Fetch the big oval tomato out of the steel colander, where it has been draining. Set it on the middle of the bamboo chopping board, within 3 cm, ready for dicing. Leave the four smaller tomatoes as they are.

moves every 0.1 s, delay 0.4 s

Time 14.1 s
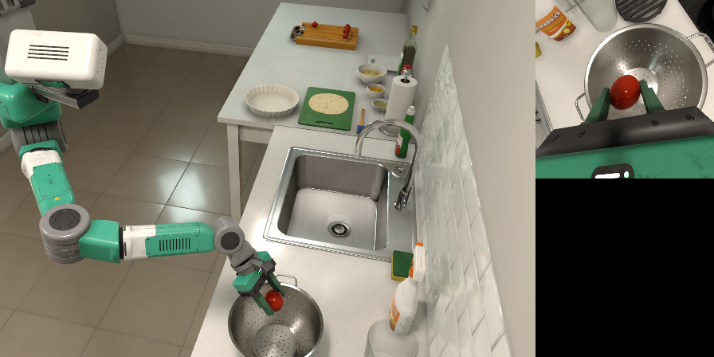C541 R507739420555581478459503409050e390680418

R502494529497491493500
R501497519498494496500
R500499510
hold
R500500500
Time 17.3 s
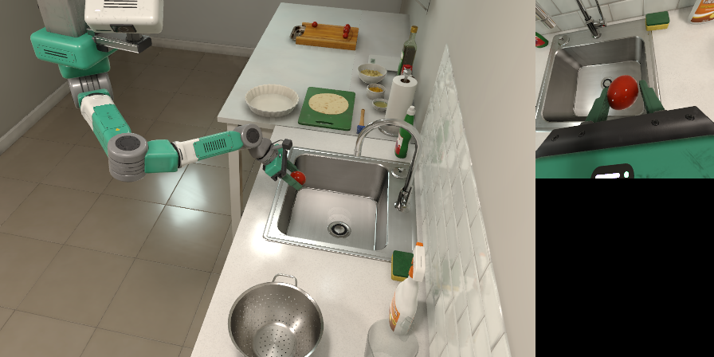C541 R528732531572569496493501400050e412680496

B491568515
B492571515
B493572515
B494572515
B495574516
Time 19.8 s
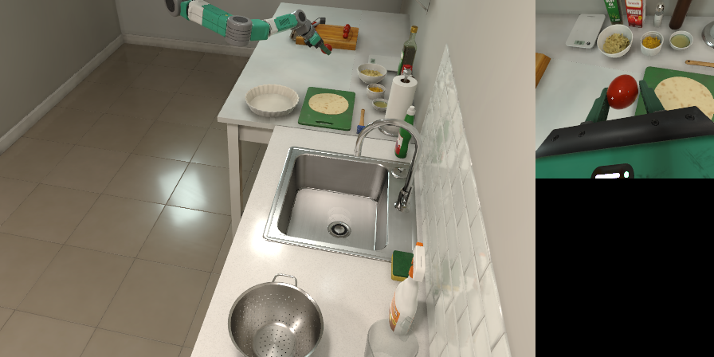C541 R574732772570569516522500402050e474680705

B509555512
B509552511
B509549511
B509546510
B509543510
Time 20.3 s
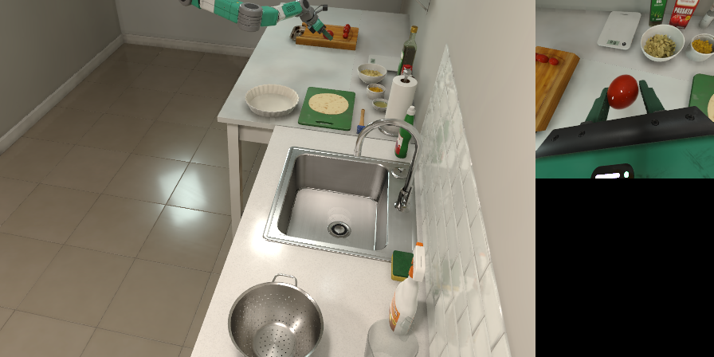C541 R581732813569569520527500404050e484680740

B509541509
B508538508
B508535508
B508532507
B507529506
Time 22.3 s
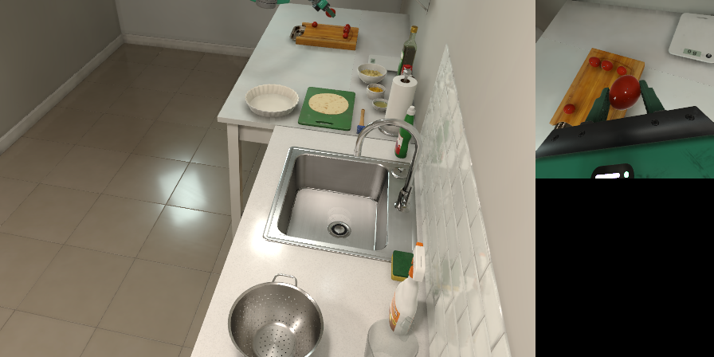C541 R591732881567569525535500406050e500680797

R502505515
R504509528
R505514537
R505519544
R505524544499500500500e517513540
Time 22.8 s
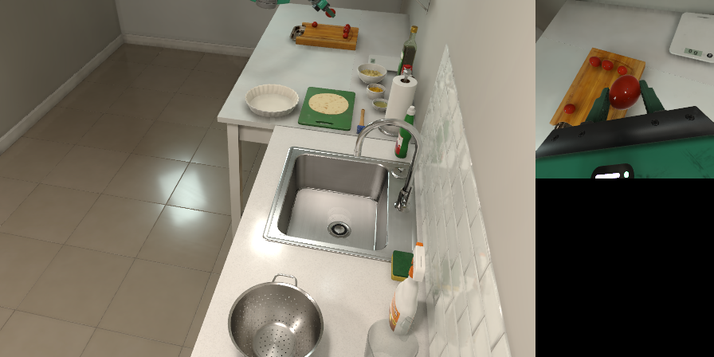C541 R591733884567569526535501406050e501681800

R505530541
R504534537500500501500
R503540531
R503542525
R502542519
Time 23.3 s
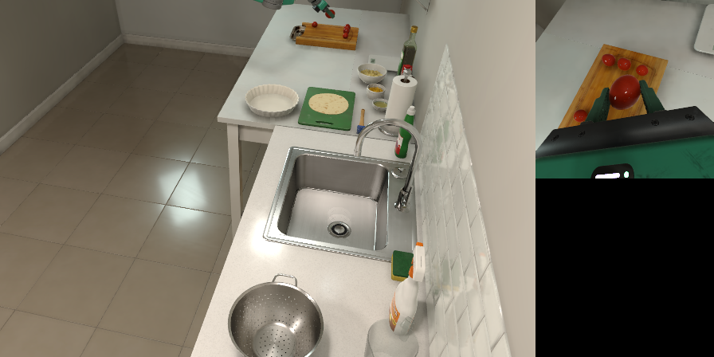C541 R594743904567570525535500406050e509688817

R501538513
R500529506e499513514
R500519502
R501510500
R500506500
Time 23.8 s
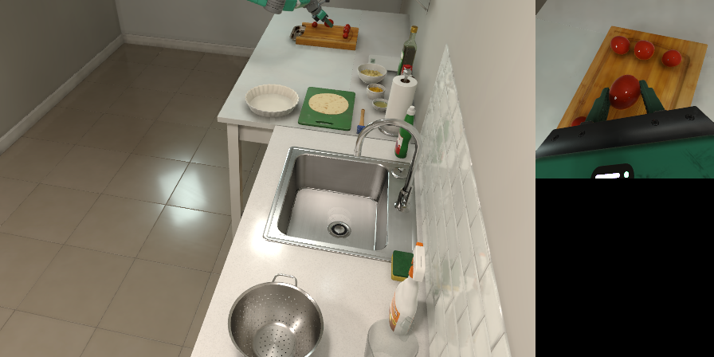C541 R595764916566571525535500406050e510700832

R500502500
hold
hold
R500501499499500500522
hold
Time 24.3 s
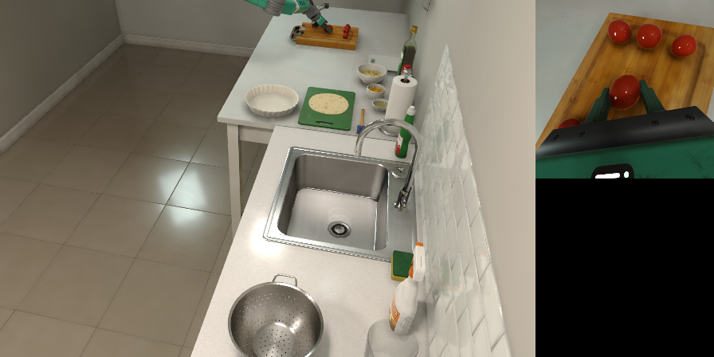C541 R595769917566570525535501406050e509702834

hold
hold
R499497500
R497493499
R492485497
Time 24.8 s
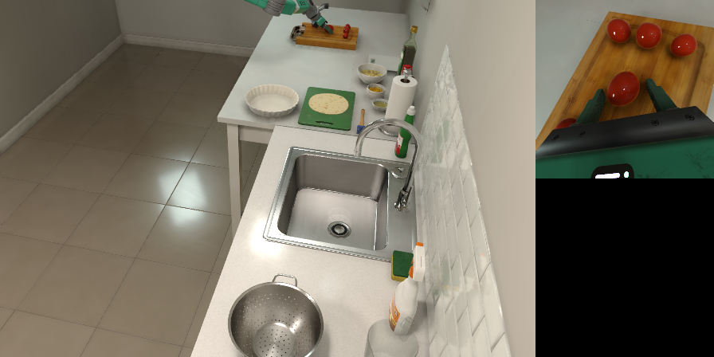C541 R595770917566571525535500406072e509702834

R486475495
R479466493
R475460491
R472458490e498479472
R470460489e497478473
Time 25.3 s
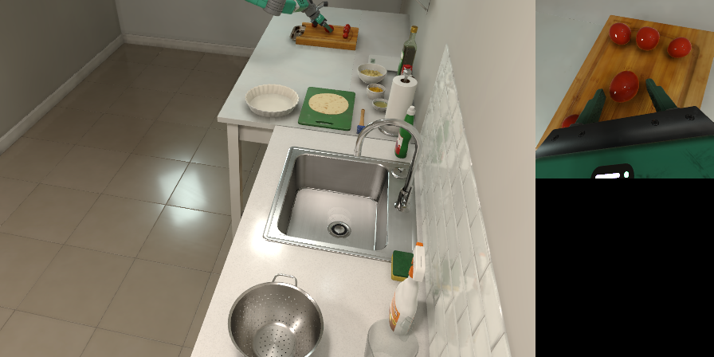C541 R592764916567570525535500406072e509700830

R473467491e497482479
R480477493e497488485
R489487496e498493491
R495495498
hold
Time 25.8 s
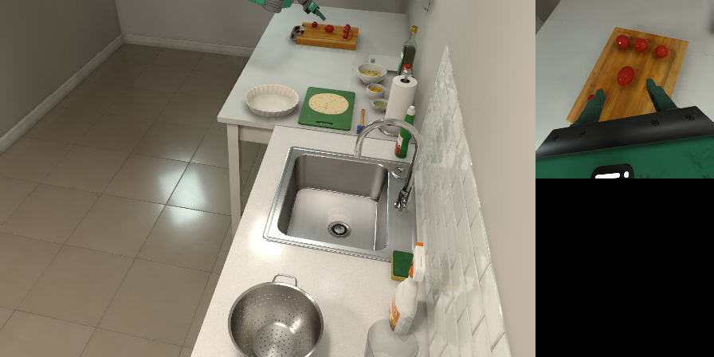C541 R578744911567570525535500406072e508690816

hold
hold
hold
hold
hold
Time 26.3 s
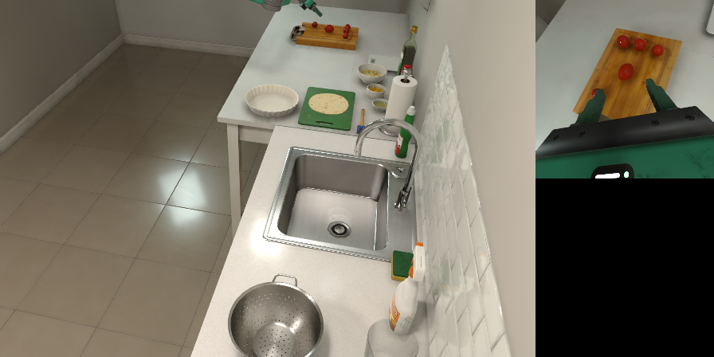C541 R575741910566571525535500406072e507689814

hold
hold
hold
hold
hold
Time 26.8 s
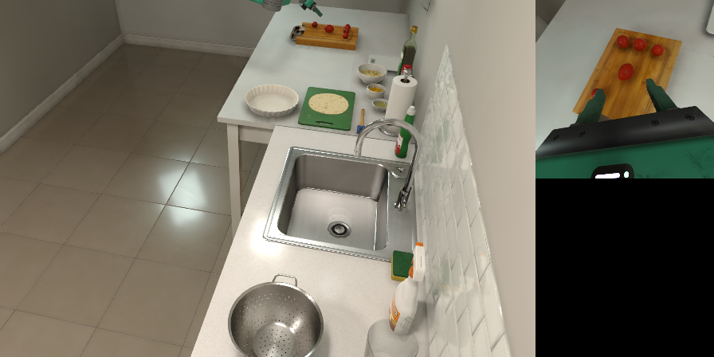C541 R575741910566571525535500406072e507689814

done
